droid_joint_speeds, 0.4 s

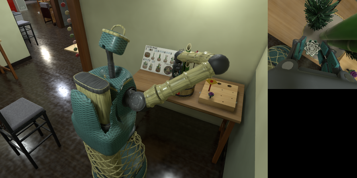R joints 140 46 42 120 106 53 32, 689 -189 167, 28 15 -95, 46 -89 -1, 48. Torso joints 501. Base. Camera -629 -738 1020, 62 51 -59, 61 -79 -3

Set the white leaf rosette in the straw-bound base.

[-0.06, -0.01, -0.04, 0.02, -0.09, -0.08, 0.06, 0.65, 0.000, 0.000, 0.000, 0.000]
